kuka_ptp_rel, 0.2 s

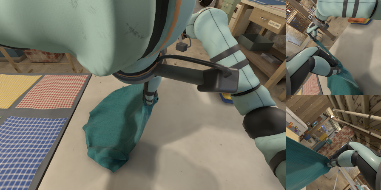R joints 83 31 -18 75 90 -65 1, 700 -13 262, 35 51 -78, 45 64 62, 0, tips 13 36 106, 18 42 105, 4 41 107. L joints 128 47 -65 120 126 -117 132, 413 -13 263, 0 -1 -100, -99 17 0, 0, tips 14 -32 105, 19 -43 106, 5 -39 105. Torso joints 140. Base. Head 0 28. Camera 226 0 451, 72 0 -70, 0 -100 0

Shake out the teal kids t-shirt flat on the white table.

R: PTP_REL {A1 -0.85, A2 0.99, A3 -0.01, A4 0.11, A5 1.78, A6 -1.54, A7 -1.07}
L: PTP_REL {A1 -0.48, A2 -2.13, A3 -0.85, A4 -0.39, A5 -1.85, A6 0.67, A7 0.66}
